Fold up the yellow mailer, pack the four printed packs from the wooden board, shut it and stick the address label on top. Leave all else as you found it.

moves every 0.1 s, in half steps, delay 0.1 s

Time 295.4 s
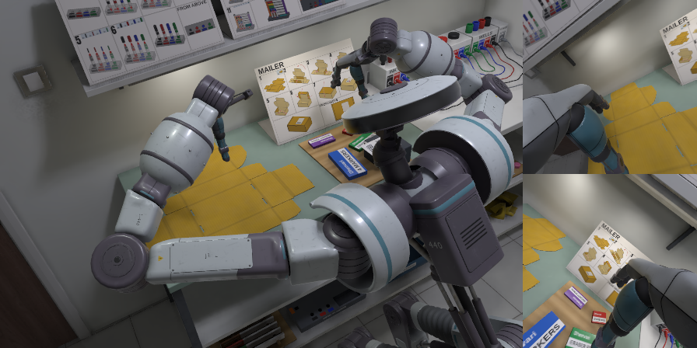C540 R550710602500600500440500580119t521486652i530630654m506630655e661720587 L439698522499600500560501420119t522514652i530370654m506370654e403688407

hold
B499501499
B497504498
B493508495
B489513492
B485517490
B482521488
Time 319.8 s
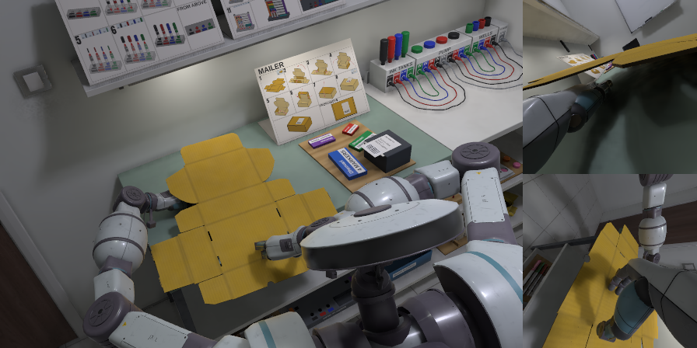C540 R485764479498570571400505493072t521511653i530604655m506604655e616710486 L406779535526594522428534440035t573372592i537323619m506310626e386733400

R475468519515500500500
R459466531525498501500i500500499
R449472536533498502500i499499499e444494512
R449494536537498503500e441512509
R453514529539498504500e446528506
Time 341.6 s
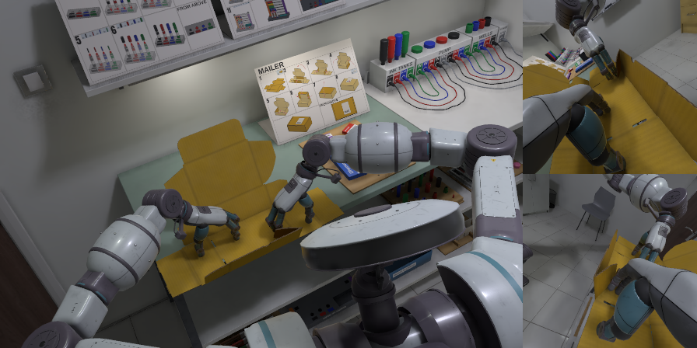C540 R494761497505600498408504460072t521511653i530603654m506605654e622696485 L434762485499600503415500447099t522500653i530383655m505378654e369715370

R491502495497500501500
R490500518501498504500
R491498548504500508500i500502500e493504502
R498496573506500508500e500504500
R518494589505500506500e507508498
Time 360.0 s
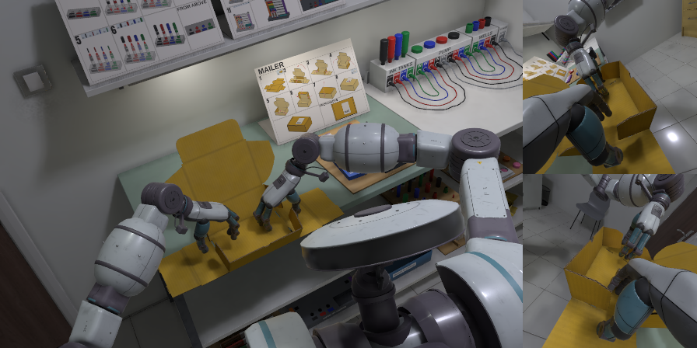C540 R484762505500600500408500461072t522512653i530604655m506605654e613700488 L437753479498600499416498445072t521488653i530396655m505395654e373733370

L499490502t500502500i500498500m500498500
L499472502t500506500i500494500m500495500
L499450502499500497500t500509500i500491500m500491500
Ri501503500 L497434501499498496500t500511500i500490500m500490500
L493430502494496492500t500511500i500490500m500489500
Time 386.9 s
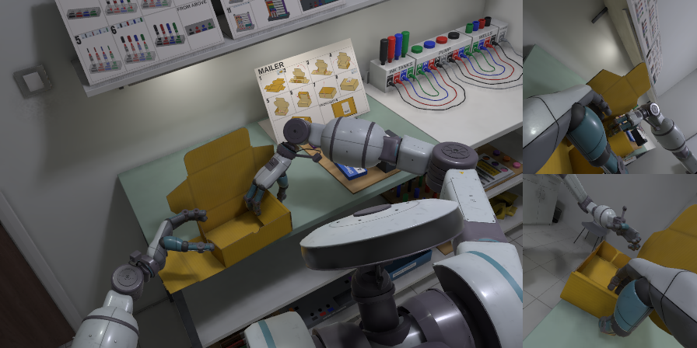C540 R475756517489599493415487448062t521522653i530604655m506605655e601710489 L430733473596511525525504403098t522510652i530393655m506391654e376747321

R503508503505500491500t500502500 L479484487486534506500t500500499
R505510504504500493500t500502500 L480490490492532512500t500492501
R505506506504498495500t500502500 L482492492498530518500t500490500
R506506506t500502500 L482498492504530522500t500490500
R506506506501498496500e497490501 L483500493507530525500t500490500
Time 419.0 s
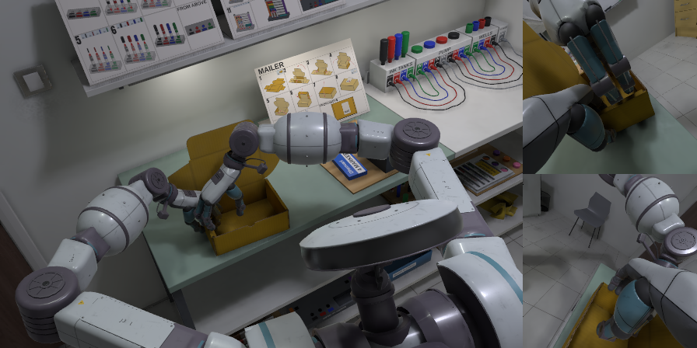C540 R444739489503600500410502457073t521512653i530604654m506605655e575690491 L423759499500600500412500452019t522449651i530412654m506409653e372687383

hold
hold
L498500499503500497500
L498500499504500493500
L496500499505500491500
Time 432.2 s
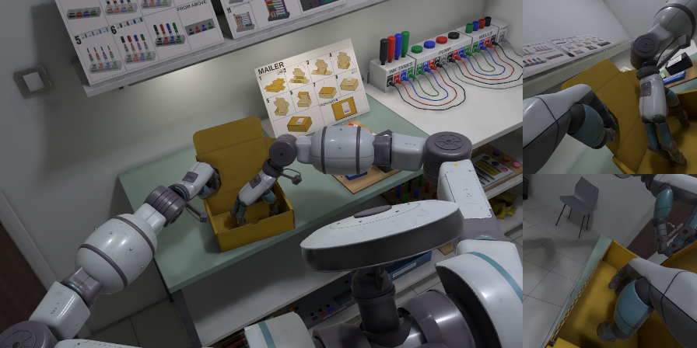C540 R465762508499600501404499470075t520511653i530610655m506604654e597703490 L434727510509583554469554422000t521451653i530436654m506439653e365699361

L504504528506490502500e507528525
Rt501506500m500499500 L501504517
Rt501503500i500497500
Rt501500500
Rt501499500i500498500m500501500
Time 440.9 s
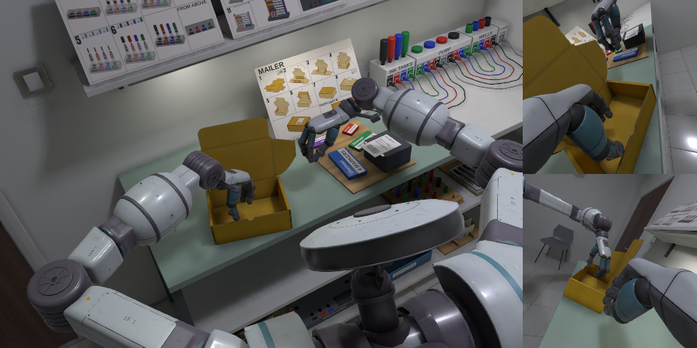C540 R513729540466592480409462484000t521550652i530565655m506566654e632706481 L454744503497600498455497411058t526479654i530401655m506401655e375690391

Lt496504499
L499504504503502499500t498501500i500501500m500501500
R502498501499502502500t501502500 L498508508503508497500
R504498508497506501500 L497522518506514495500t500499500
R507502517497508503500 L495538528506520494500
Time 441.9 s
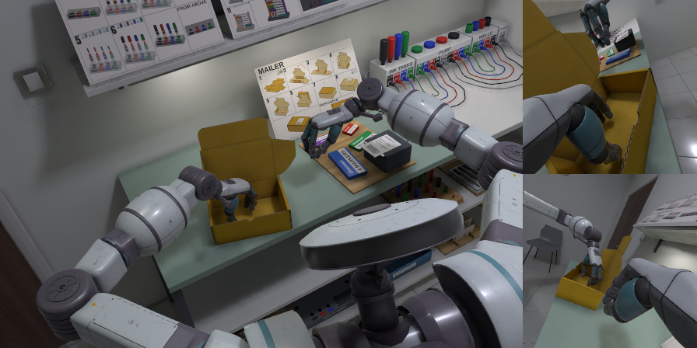C540 R515729545461590479409459495000t521550653i530565655m506566654e633707480 L453758510503600504442505418060t521482653i530402655m506401655e375699391

R507502513497508503500 L500528500e500510500
R504500508t501503499i500497499 L502514501e502510501
Le502510501
hold
hold
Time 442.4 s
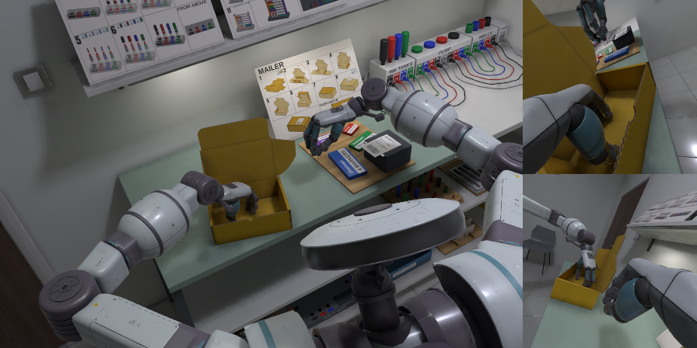C540 R516729547458589480409457500000t521550653i530565655m506566654e635708479 L453761510502600504442505418061t521483653i530402655m506401655e376701392

Lt501499501
hold
L498514499
hold
R497502503 Lt501499500
Rt501502499i500498499
Lt501500500
hold
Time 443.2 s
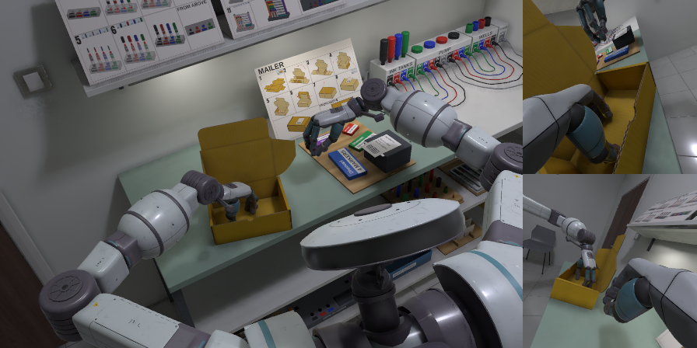C540 R516729547458589480409457500000t521550652i530565655m506566654e634708479 L453761510502600504442504418060t521482653i530402655m506401655e376701392

Lt501500500
R499502504
R494502513498500499500
R485502522496498499500 L500514500
R473502533494498500500
R459502537494496500500t501503500i499497499 Lt502500500
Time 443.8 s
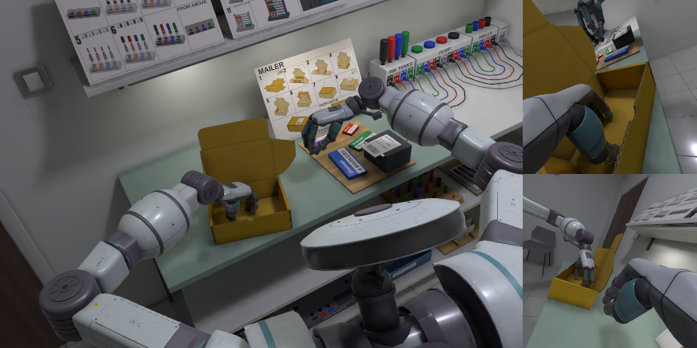C540 R514729550459588478409458500000t521550652i531565654m506566654e631708481 L453761510502600504442504418060t521482653i530402655m506401655e376701392

R446502525e435494526
R436500503498498499500e453492517
R437500480e477494507
R442500463t501502499 Lt501499501
R462502448504502499500i500497499
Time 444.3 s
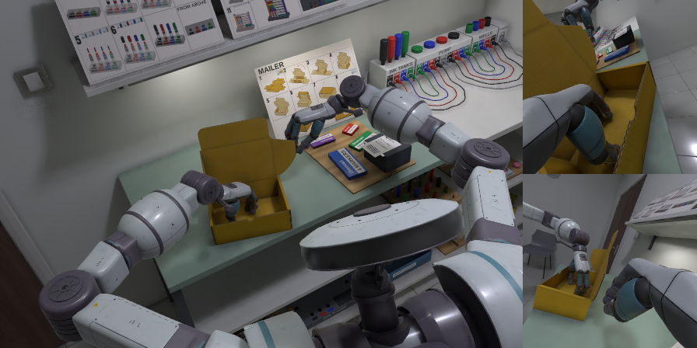C540 R500729551459588474409458499000t521551653i530565655m506566654e618707486 L453762510502600504442504418060t522482653i530402655m506401655e376701392

R481502435508504500500
R498502428515510500500e577492474
R501504423516516501500
R496502427519522500500i500498500
R484502436519528500500t500502499i500499500 Lt499497500
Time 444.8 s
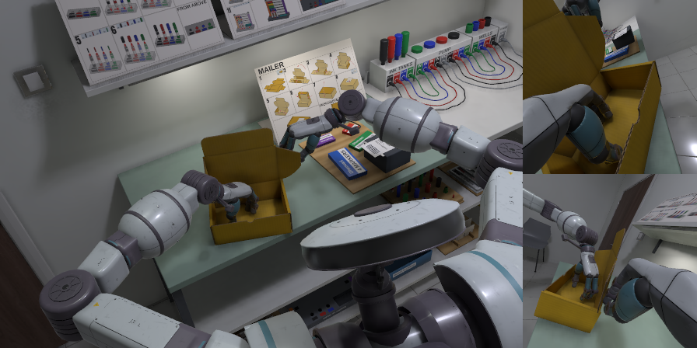C540 R497730535458590487409458503000t521550653i530564654m506566654e631706481 L453761510502600503442504418063t524485654i530402655m506401655e376701392

R473500452517534499500
R470500463515536500500e535432484 Lt496494500
R468500475512532502500 Lt499497500i500501500
R468500482510528501500 Lt500495500i500503500m500501500
R466500487508526502500t502507498i500497498m500499499 Lt500491499i500505499m500503499
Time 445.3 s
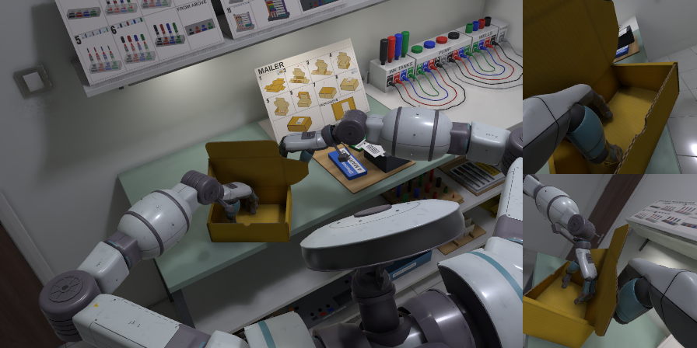C540 R491729526459590511412457522000t520549652i530563654m506566654e642693476 L453761510502600504442504418062t522485654i530402655m506402655e375701392

R463500490510526503500t503516495i500491496m500495498
R462500494510526503500t504525490i499485493m500493496e479518512 Lt500492499i500501500m500501500
R460500500510528503500m500494497e474556517 Lt499499500i500496501m500497501
R457500510513532506500t504522491i498484493e460576521
R450500518514536509500 Li500497500
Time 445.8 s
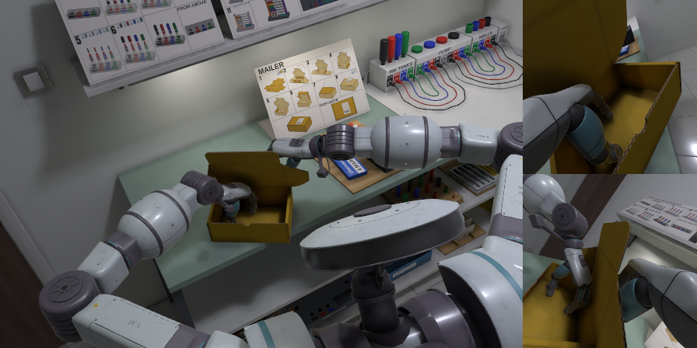C540 R482728525461588526420453538000t519553651i530564654m506563652e637691478 L453762510502600504443504418059t522483653i530404655m506403655e375701392

R446502525516538509500 Lt499499500
R447504529516536509500i501483493 Lt499498500
R459506531515528507500
R472506529511520504500 Lm499498499
R485504520t504518493i499486494m501497499
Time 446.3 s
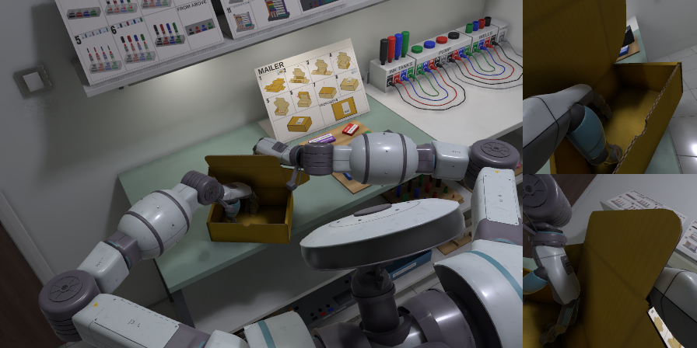C540 R471728531464582544435444552000t519554651i530564654m505563652e624707484 L453762510502600504442504418061t521483653i530402654m507403655e376701392

R494504513t503510496i500491496m500499500 Lt500497500m499497499
Rt502503499i500496499m500501501 Lm499497500
Rt501498500i501500500m500503501
Rt501498500
Lm499497500
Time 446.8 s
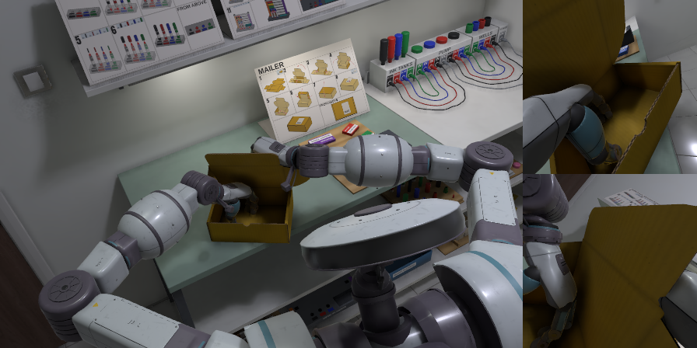C540 R470728533465581546437443552000t520551652i531564655m506565654e621709485 L453762510502600504442504418060t521483653i530402654m506402654e376701392

hold
Rt501504499i499497499m500498500
Rt502514495i499491496m500495498 Lm499497501
Rt503516494i499489496m500495498
Rt502508497i500495498m500498499 Lm499497501
Rt501499500i499500500m500501500 Lt500497501
Rt501497500i500501500 Lm499498500
Rt501498500
R498502499e497498501
R499502497t501504499i500497499m500499500e502496501 Lm499499499
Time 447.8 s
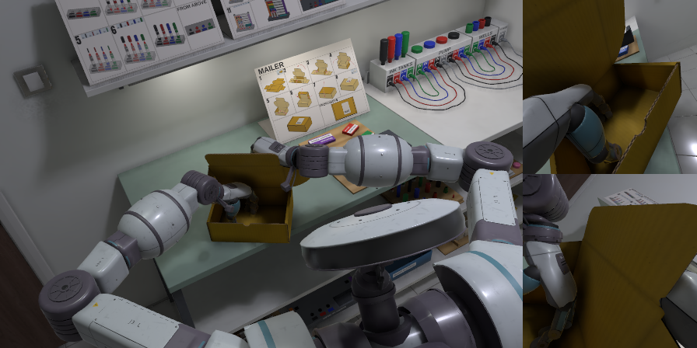C540 R470728533465581547437443553000t520550651i531564654m506565653e621709485 L453761510502600504442504419060t521482654i530402654m505401655e376701392

R502502488t502513496i499491497m501496499e504498499
R504502480t504522491i498486494m501494497e507502498
R504502474t503514495i499490496m501496498e505504497 Lt500498500
R503502478t502506498i499496498m500499499e505504497 Lm500498500
R500502487t501498500i499501500m499501500 Lt501498499
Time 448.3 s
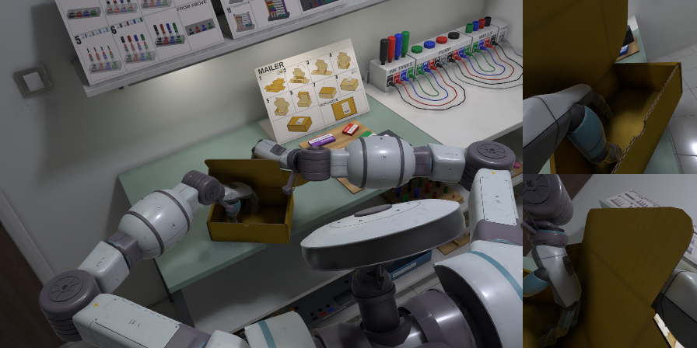C540 R471728529465581546437443553000t519554650i532562654m506564653e622708484 L454761510501600504442504418060t520482654i530402654m505402654e376701392

Rt501496501i499502501m499502501 Lm500497500
R498502499 Lt502498499
Lt502497500
Rt501503499i500497499m501499499 Lm499498500
R502502501502498501500t502512496i500491496m501495498
R505502504500494500500t503521491i499485493m501493496
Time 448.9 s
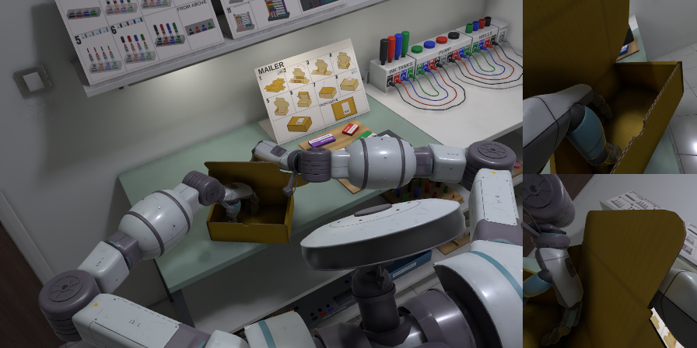C540 R471728528465582546437443552000t519552651i531564655m506565654e622708484 L453762510501600505442504419060t520483653i530402654m506401654e375701392

R515504511497488501500t502513495i499491496m500495498 Lt503497501
R524506518494478500500t501505498i498497499m500498499
R533508523489470501500t501497501i498502501m500501501
R536506526487464502500t500495501i499503501m500502501
R536504524487466502500e545424483
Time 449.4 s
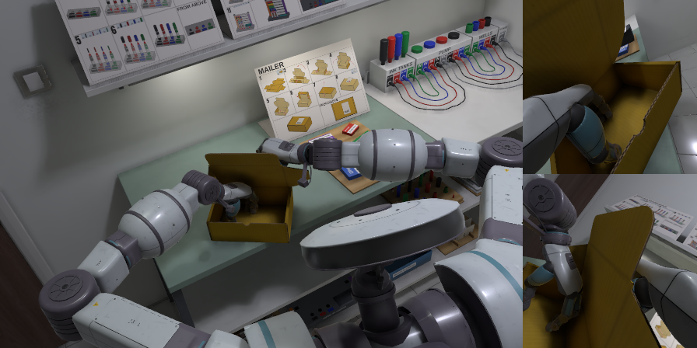C540 R476729531458584535428446544000t519552651i532564655m506565654e629704482 L453761510501600504442504418060t521481653i530402654m506401654e376701392

R536500520489474503500e530418486 Lt502499500m500500501
R533502515489480501500t501504499i500497499m500498499
R534502513489484501500t503514496i499490496m500495498
R538500512489486501500t504523491i498484493m500493496e517450486 Lm500501499
R541500511490490499500t503516494i498489495m501495497e525500487
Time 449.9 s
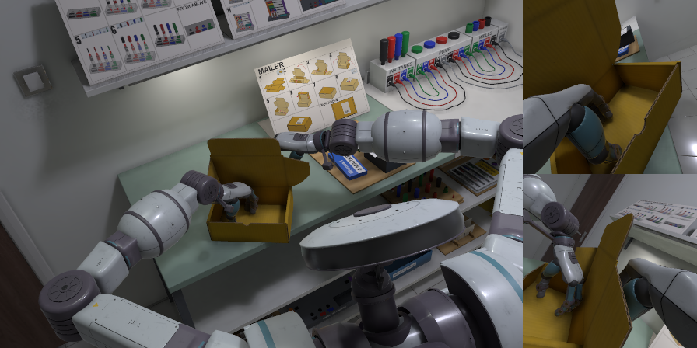C540 R483730533452585520421448533000t520552650i532563654m506564654e637686478 L453761510502600504442504418060t521482653i530402654m506400655e376701392

R540502506490490499500t502508498i498494498m501498499
R551504504486488498500t501500500i499499500m500501500 Lt502499500
R564500503484486497500t501496501i500501501m499502501
R575502501484484497500i500501500
R576502499484486499500e539538477 Lt502500501
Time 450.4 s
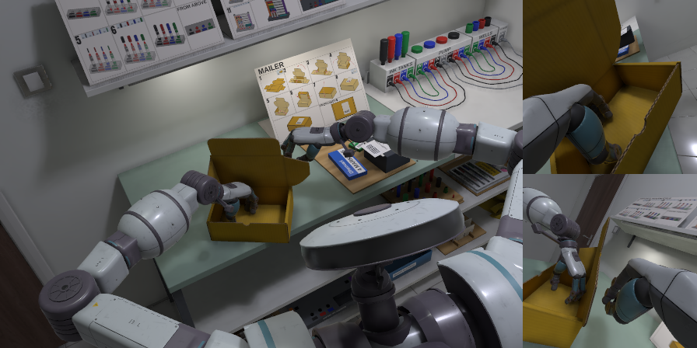C540 R498730534452587505417453530000t519552651i532564655m506565654e645693474 L453762510502600504442504418060t521482653i530402654m506401654e376701392

R575502496482488498500t501500500i500499500m500499500e537522476
R569502494484490497500t502510496i499493497m501496498
R554502494488494498500t503519492i499486494m501493497
R537504495490496499500t503520492i499487494m501494497 Lt503500500
R518502497t502511496i499493497m500497499 Lm500500501
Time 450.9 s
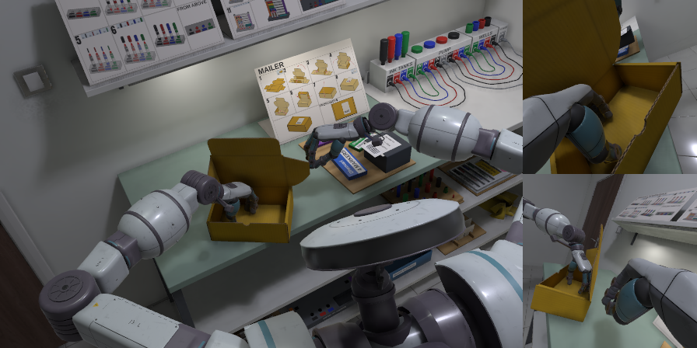C540 R515729532452587491415456528000t520554650i533562654m506563653e655700468 L453761510502600504442504418060t521482654i530402654m506401654e376701392

R506504500t501503499i498498499m500499500
Rt500495501i498503501m500502501
hold
hold
L501510498t503503500i500497500m500498499
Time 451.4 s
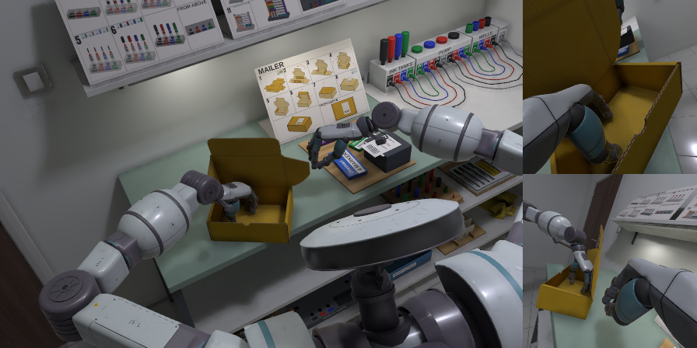C540 R516730531453587489414457528000t519550651i532565655m506565654e656700467 L453761510502600504442504418060t521482653i530402654m506401655e376701392

Rt501508497i500495498m500497498 L501504498t503507500i500494500m500495499
Rt502518494i499488495m500494497 L503496499501502498500t503512500i500491500m500491499
Rt503521492i499486494m500493497 L505488497501504498500t502517500i500490500m500487500
Rt502513495i498491496m500496498 L509484497503508499500t499515500i500489500m500485500
Rt501504499i498497499m500499499 L514488496502514501500t498510500i500489500m500486500
Rt500496501i498503501m500501500 L520494496502518501500t498508500i500489500m500489500e505498510
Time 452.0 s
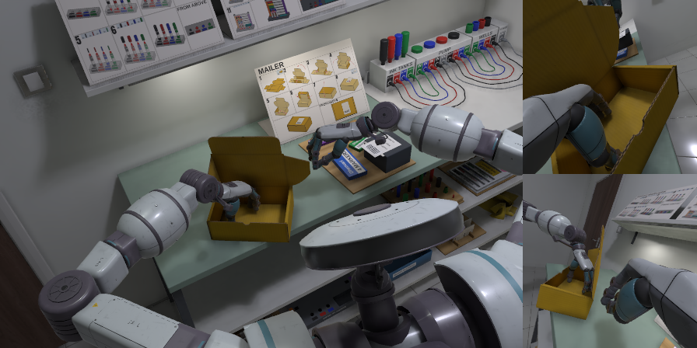C540 R516730531453587489414457528000t519556649i534561653m505564654e656700467 L454760510503600504440505420089t524498653i530389655m506387654e375701392

Rt500494501i499503501 L522500496500520500500t498507500i500490500m500492500e508500515
Rm500501500 L522500496500520500500t499509499m500492500e508504515
L520502496500520500500t500509498i500491498m500491499e508506515
Rt501503500i499497499m500499500 L521500494500520500500t500510496i500489496m500490497
Rt503514496i499491496m501496498 L523500495500520500500t500511494i500488494m500490495
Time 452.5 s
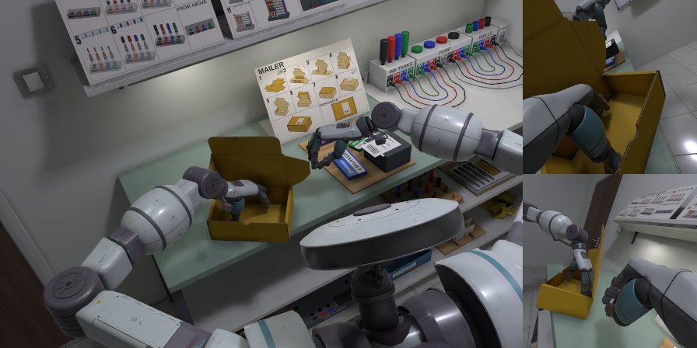C540 R516730531453587489414457529000t519550650i532565655m505566654e656700467 L459759509503600505427505432119t521512652i530374654m505371654e377702395

Rt501492502i499502501m500500501 L523500495500520500500t500512493i500488493m500489494
Rt501493502m500499501 L522500496500520500500t500511493i500489493m500489493
Rt501495502 L518500497500518500500t500510494i500490493m500490493
Rm500499500 L513502498499514502500
Ri500499500 L507502498
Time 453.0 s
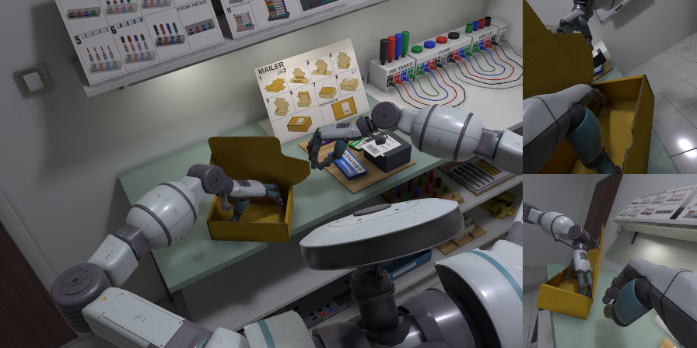C540 R516730531453587489414457528000t520546652i531566655m506565655e656700467 L464759507503600505417505444119t522527644i530357645m505356646e379704398

Rt501502500 L504502499500502500500
Ri500499499
Rt501502500
Rt500502501i499500500 L500502500
Rt501502501i499499500
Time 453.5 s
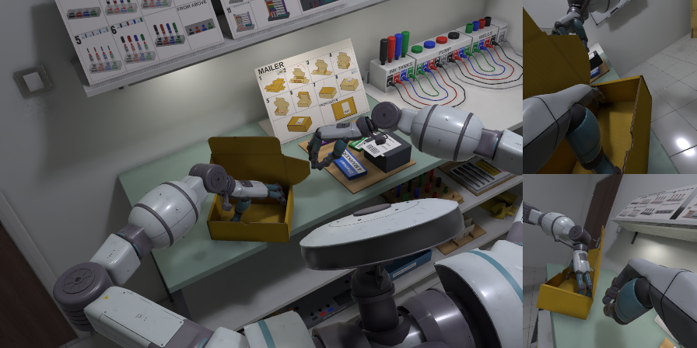C540 R516730531453587489414457528000t521548652i531565655m506564654e656700467 L466759507503600504415505448119t522532641i530352642m505352643e380704399

hold
Rt502510497i499492497m500497499 L500502500
Rt502515494i499489495m501495497
Rt502515494i499488495 L500504500
Rt502512495i500490496m500497498 L500504500
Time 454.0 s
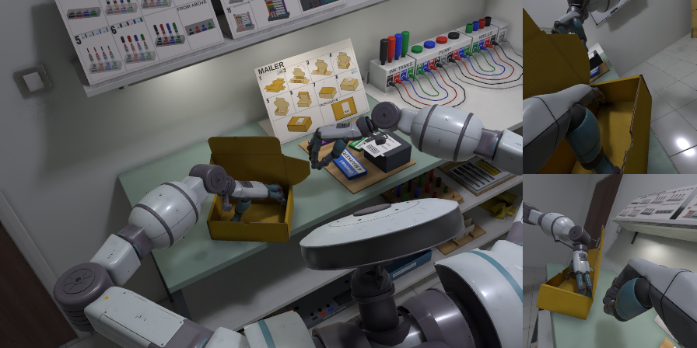C540 R516730531453587489414457528000t521552653i530565655m506562654e656700467 L466760507503600504415505448119t522532641i530352642m505352643e380704399

Rt501504498i501495498m499500500 L500504500
Rt500499500i501498500m500502501 L500504500
Ri500499500 L500506500
Rm500501501 L500506500
L499504502
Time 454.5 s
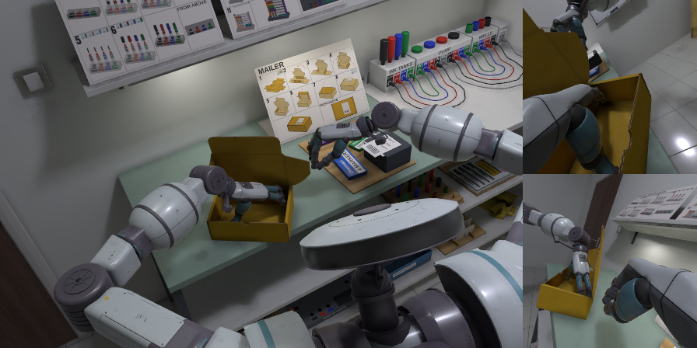C540 R516730531453587489414457528000t521550652i531565655m506563654e656700467 L466761507503600504415505448119t522532641i530352642m505352642e380705399

L499504502
L500504500
hold
Ri500498499 L500502500
Rt501502499
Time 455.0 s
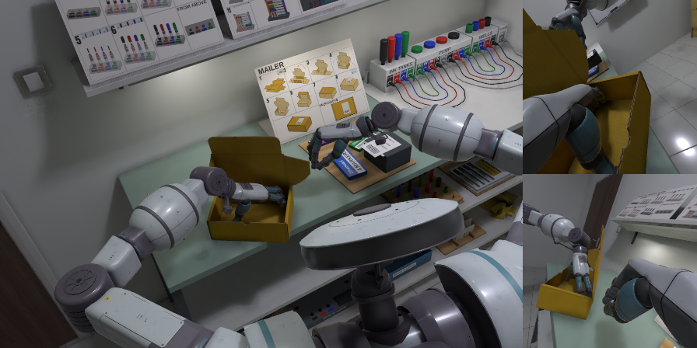C540 R516730531453587489414457528000t521550653i531564655m506563654e656700467 L466762507503600504415505448119t522532641i530352642m505352642e380706399

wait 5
L501498496
Rt501503500i499497499 L501496496
hold
hold
hold
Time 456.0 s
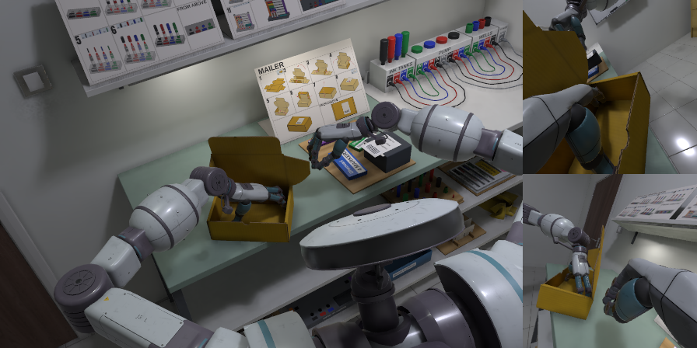C540 R516730531453587489414457528000t521550653i530564655m506563654e656700467 L466762507503600504415505448119t522532641i530352642m505352642e380705399

R501500503 L497502501499498502500
R505500504t501502499i500498499 L497504501497494501500
R507500504 L497504503495490503500e501484504
R509500505 L496506505494488505500
R507498504498498499500 L496504505496490505500
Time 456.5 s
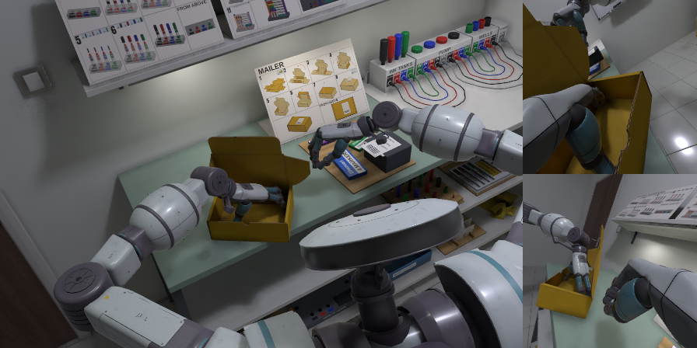C540 R517730532453587489414457528000t521550652i530565655m506563654e656700467 L465762507502600502417503444119t522532641i530352642m505352643e380704400

R505498506 L497504501497492503500
R494500513501494498500 L497502503497490501500
R485502522501488498500e465502525 L496500505498484499500
R473500540500480500500e442508538 L497500510500474500500
R462500553500474500500e414514553 L496502511500466500500
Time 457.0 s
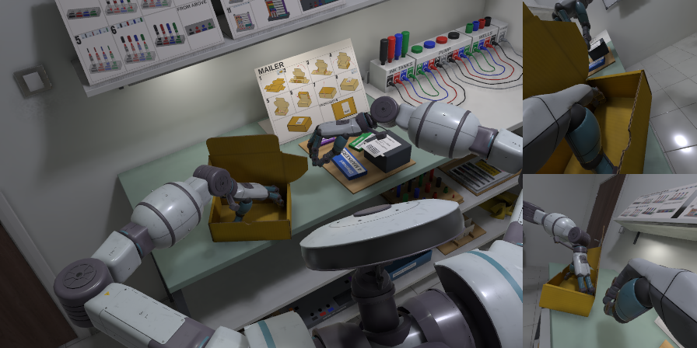C540 R516730535454588485412458523000t521550652i530565654m506563654e653701469 L465763508500600500424500435119t521532641i530352642m506352643e380702400

R456502560500470500500e393516561 L496502513500462500500
R453502563500468500500e381512559 L496500513502460501500
R453500563500468500500e372506554 L496500513502460501500
R454500561501470498500e360496552 L498500512502462501500
R456500560501470498500 L497498510500470500500
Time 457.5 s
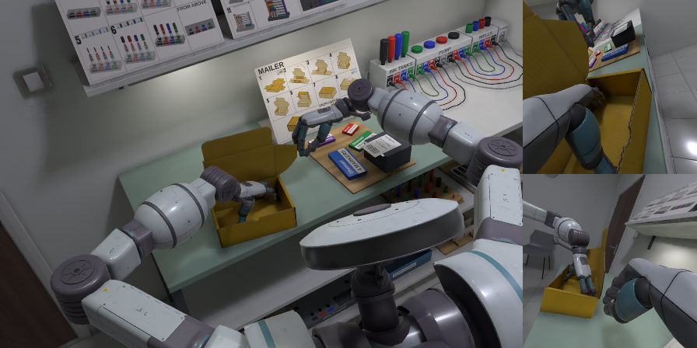C540 R506730550459587473410457499000t521550652i530565654m506563654e626705483 L464763512500600500450500413119t521532641i530352642m506352643e380698400

R457498558501472498500 L498498506500480500500
R464500547501476498500 L499500504502488501500
R473500531501484496500e381492513
R489500515503492497500
hold
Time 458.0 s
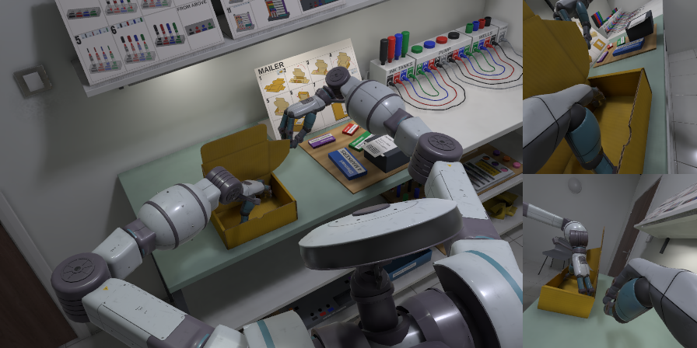C540 R497730561465587465412457481000t521550652i530565654m506563654e590703491 L463763513500600500462500408119t521532641i530352642m506352642e380698401

R501498503
hold
hold
hold
R502500501
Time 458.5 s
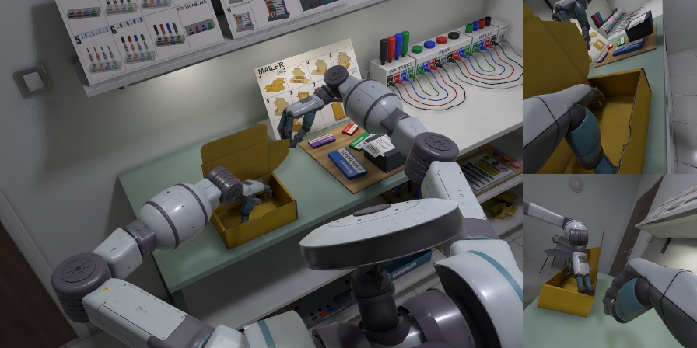C540 R497730561466588466411458480000t521550652i530565654m506563654e587703491 L463763513500600501462501408119t521532641i530352642m505352642e380698401

R503500499
hold
hold
hold
R495498496500498500500 L500504500
R488498490 L501510498497502501500
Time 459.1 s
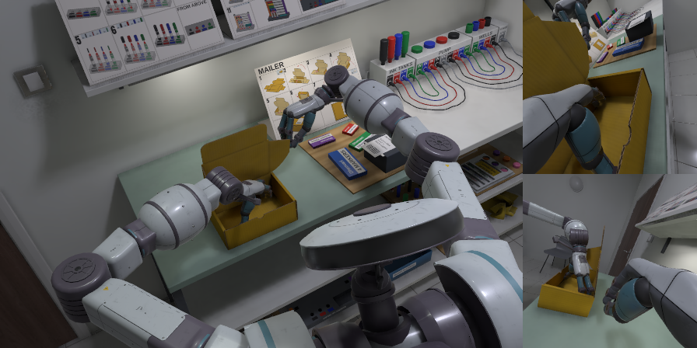C540 R497730561466588466411458481000t521550652i530565654m506563654e588703491 L463763513500600501462501408119t521532641i530352642m505352642e380698401

R478496483500496500500 L501516498
R474498477498494499500 L500518500497500501500
R469496473497492501500 L500516500497500501500
R469496473500494500500 L498518499
R474498481500496500500 Lm500500501
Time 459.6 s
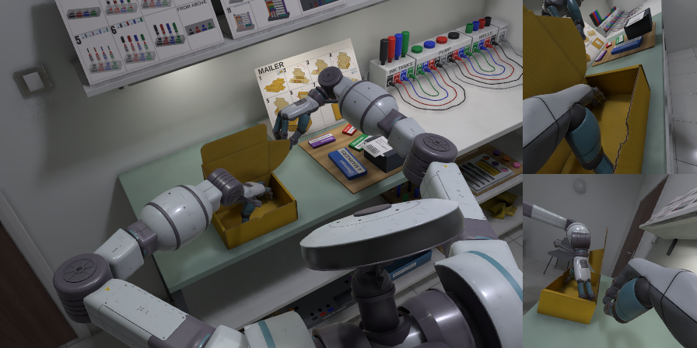C540 R493729557467588465412458478000t521550652i530565654m506563654e586703491 L463765513499600500461500408119t521532641i530352642m506352642e380699401

R485500489500496500500 L500516500
Lm500501502
hold
hold
R499502502
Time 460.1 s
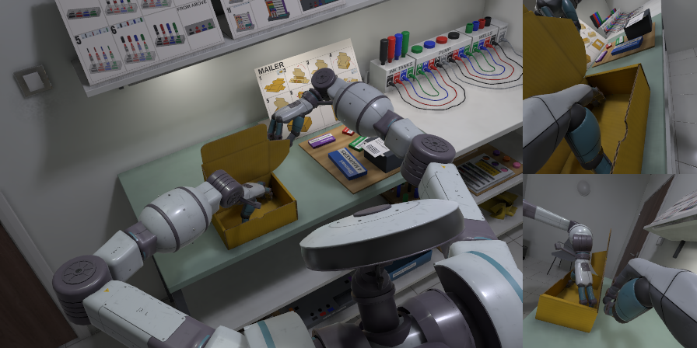C540 R489728553468588464413458474000t521550652i530565654m506563654e585704491 L463765513500600502461501408119t521533641i530352642m506352642e380699401

Lm500500502
R500502500 L500516500
R504504495500502500500 L500520500
R511506485502502501500 Lt500499500
R520510475504504501500e573512496 L500522500
R523514465507504504500e591514491
R524516457509506505500
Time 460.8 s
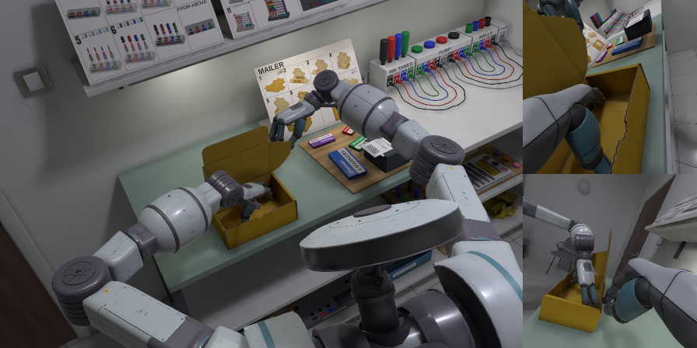C540 R490729550468588466413459475000t521550652i530565655m506563654e593705490 L463765513500600502461502408119t521532641i530352642m506351642e380699400

R518516451511510504500 Lm500501502
R510514449513514504500
R502512448515520505500
R493512450515526505500e593502471 Lt503500500m498501502
R485512453511530504500e580494473 Lt503501500m496499501
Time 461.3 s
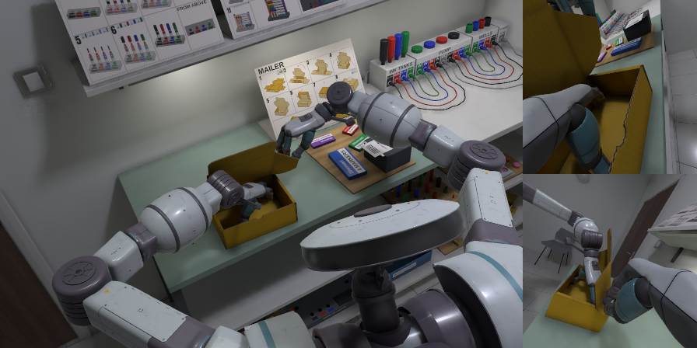C540 R494731540462590481411459480000t520549653i530562654m506563654e618709486 L464765513500600503460502408119t519532641i530352642m509353643e380700400

R482512459510528503500t501503499i501502501e564490476 Lt504501499
R479512466506524502500i501504502e545488483 Lm495495499
R478512470504516501500 Lt506502499m494493498
R480514477500508500500t502505499i501507503 Lt505504498m494491497
R487512488t502504498 L495524509487494500500t505506497m493490497
